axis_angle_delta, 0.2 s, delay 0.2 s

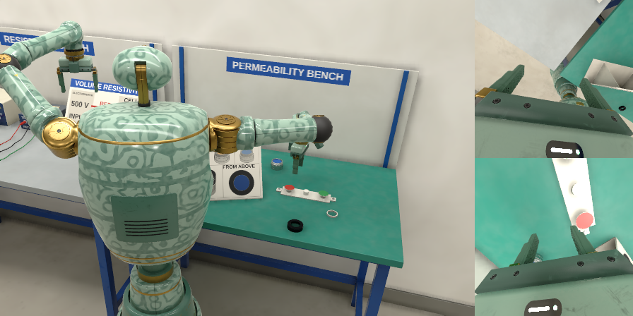R 367 -583 84, 0 -1 -100, -85 52 0, 64. L 479 275 399, 0 0 -100, 0 -100 0, 110. Base. Camera -1149 -109 976, 87 -12 -48, -12 -99 3

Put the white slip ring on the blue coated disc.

right position: -9.6 -3.5 -0.2; rotation: 0.05 0.10 -0.99 4.3
left position: 0.0 0.0 0.0; rotation: 0.71 -0.70 -0.01 0.1
base: 0.0 0.0 0.0
